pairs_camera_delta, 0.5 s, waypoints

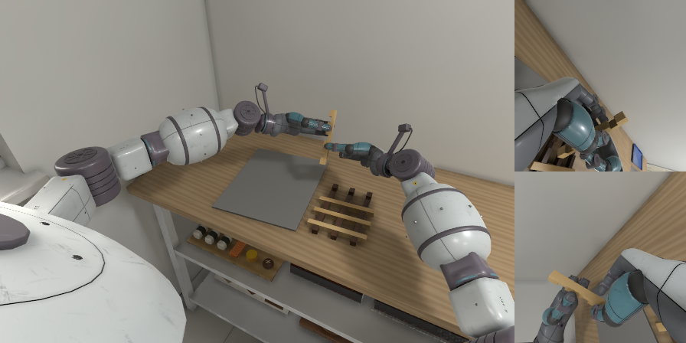R 227 -74 999, -91 -21 36, 37 -3 93, 9, tips 22 37 153, 23 79 155, 9 54 93. L 210 -131 1005, 91 21 -35, -37 2 -93, 11, tips 22 -42 153, 34 -73 154, 9 -73 154. Base. Camera 710, -6 -80 -60

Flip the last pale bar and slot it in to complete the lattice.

R: position x=-6 y=-1 z=+2 rotation rx=+0.0 ry=+0.0 rz=+0.0 grip=-9 thumb thumb_x=+0 thumb_y=+15 thumb_z=-4 index index_x=+1 index_y=-15 index_z=-4 middle middle_x=+0 middle_y=+0 middle_z=-3 | L: position x=+0 y=+0 z=-1 grip=-11 thumb thumb_x=+1 thumb_y=-11 thumb_z=-4 index index_x=-1 index_y=+6 index_z=-2 middle middle_x=+0 middle_y=+5 middle_z=-2 | base forward=+0 left=+0 turn_left=+0.0
